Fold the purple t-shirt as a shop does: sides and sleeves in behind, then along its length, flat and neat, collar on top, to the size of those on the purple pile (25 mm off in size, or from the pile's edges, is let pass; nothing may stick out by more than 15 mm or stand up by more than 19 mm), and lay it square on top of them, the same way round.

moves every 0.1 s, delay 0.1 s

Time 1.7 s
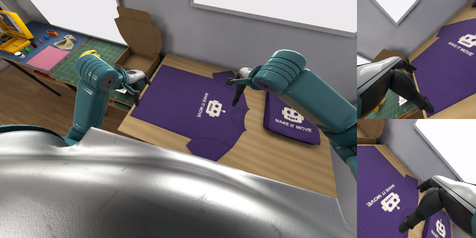C564 R559599327500600500528500596096t515488623i521606624m504606625e612571263 L463605332500600500472500404096t515512623i521394624m504394625e418604269 E516564

B516546473
B513538477
B510530482
B507521487
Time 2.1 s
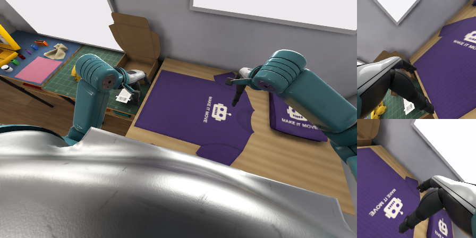C565 R559599327500600500528500596096t515488623i521606624m504606625e612571263 L463605332500600500472500404096t515512623i521394624m504394625e418604270 E516564

B504512493
hold
hold
B500500500
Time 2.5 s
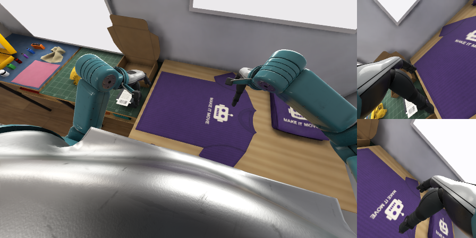C564 R559599327500600500528500596096t515488623i521606624m504606625e610571263 L463605332500600500472500404096t515512623i521394624m504394625e416604272 E516564

E487490
E464472
E443455
E438451
